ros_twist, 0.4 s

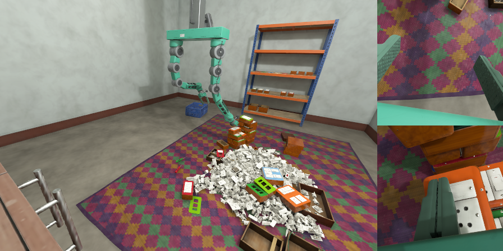R 331 -441 234, 72 -27 -64, -34 -94 1, 0. L 340 12 446, -13 -58 -80, -97 23 -1, 104. Base. Camera -1476 -884 975, 78 49 -39, 55 -84 3

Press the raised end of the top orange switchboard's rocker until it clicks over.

right_twist: {linear: {x: 0.001, y: 0.001, z: -0.009}, angular: {x: 0.00, y: 0.00, z: 0.00}}
right_gripper: {position: 0.000}
left_twist: {linear: {x: 0.000, y: 0.000, z: 0.000}, angular: {x: 0.00, y: 0.00, z: 0.00}}
left_gripper: {position: 0.104}
cmd_vel: {linear: {x: 0.000, y: 0.000}, angular: {z: 0.000}}
